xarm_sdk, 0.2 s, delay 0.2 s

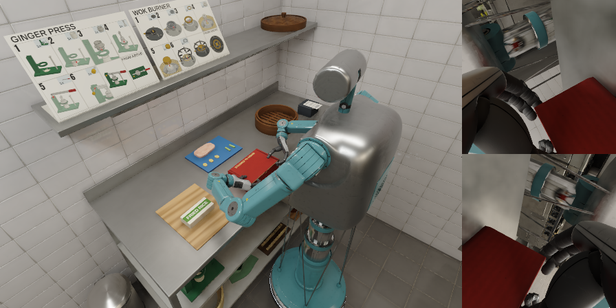R 365 -95 83, 18 91 -39, -98 17 -6, 54, tips 13 12 124, 21 82 125, 4 81 125. L 364 103 82, 18 -90 -39, 98 17 6, 55, tips 13 -12 124, 21 -82 125, 4 -81 125. Base. Camera -242 851 1027, 55 -56 -62, -74 -67 -6
right.set_servo_cartesian([365.1, -94.9, 82.7, -170.6, 67.0, -91.1])
right.set_gripper_position(482)
right.move_thumb(13.4, 12.0, 124.0)
right.move_index(20.9, 82.3, 125.3)
right.move_middle(3.8, 80.5, 125.2)
left.set_servo_cartesian([364.1, 103.2, 82.2, 171.0, 66.9, 91.7])
left.set_gripper_position(485)
left.move_thumb(12.9, -11.7, 123.9)
left.move_index(20.8, -82.4, 125.2)
left.move_middle(4.0, -80.7, 125.2)
base.move(0.0, 0.0, 0.0)

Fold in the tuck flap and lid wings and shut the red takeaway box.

right.set_servo_cartesian([342.2, -72.8, 81.5, -171.9, 67.1, -92.3])
right.set_gripper_position(457)
right.move_thumb(17.4, 15.4, 123.9)
right.move_index(20.9, 82.1, 125.2)
right.move_middle(3.9, 80.0, 125.2)
left.set_servo_cartesian([341.5, 125.7, 81.3, 171.5, 66.9, 92.2])
left.set_gripper_position(469)
left.move_thumb(16.0, -13.4, 123.9)
left.move_middle(4.1, -80.8, 125.2)
base.move(0.0, 0.1, 0.0)
